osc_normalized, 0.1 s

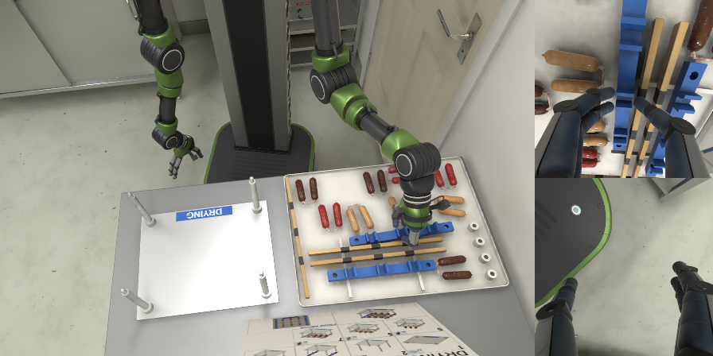R 146 -272 412, 14 -10 -99, 81 -57 17, 126, tips 0 -75 146, 12 74 147, -12 74 147. L 514 503 825, 0 0 -100, 96 27 0, 26, tips 0 22 146, 12 -21 147, -12 -21 147. Base. Camera 959 277 1820, -49 -13 -87, -15 99 -6

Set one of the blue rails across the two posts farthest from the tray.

[0.000, 0.000, 0.000, 0.000, 0.000, 0.000, -1.00, 0.000, 0.000, 0.000, 0.000, 0.000, 0.000, 0.000, 0.000, 0.000, -0.012, -0.004, -0.005, 0.000, 0.000, 0.000, 0.59, 0.000, 0.000, 0.000, 0.000, 0.000, 0.000, 0.000, 0.000, 0.000, 0.000, 0.000, 0.000]
